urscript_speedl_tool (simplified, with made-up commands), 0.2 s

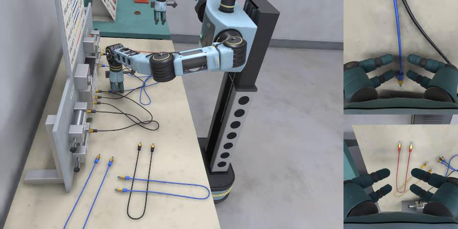R -3 652 1540, 0 100 0, 12 0 -99, 35, tips 19 -26 110, 19 26 110, -19 26 110, -19 -26 110. L -183 843 1120, 0 100 0, 27 0 -96, 22, tips 19 19 109, 19 -19 109, -19 -20 109, -19 19 109. Base. Camera 842, 7 65 76, 99 -11 0

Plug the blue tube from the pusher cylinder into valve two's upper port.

right: speedl(in_tool([0.000, 0.000, 0.000, 0.00, 0.00, 0.00]), a=5)
right: rq_move(174)
right: set_thumb([0.000, 0.000, 0.000])
right: set_index([0.000, 0.000, 0.000])
right: set_middle([0.000, 0.000, 0.000])
right: set_ring([0.000, 0.000, 0.000])
left: speedl(in_tool([-0.002, -0.002, 0.017, 0.00, 0.00, 0.00]), a=5)
left: rq_move(224)
left: set_thumb([0.000, -0.018, 0.001])
left: set_index([0.000, 0.016, 0.002])
left: set_middle([0.000, 0.016, 0.002])
left: set_ring([0.000, -0.016, 0.002])
set_base([0.000, 0.000, 0.00])
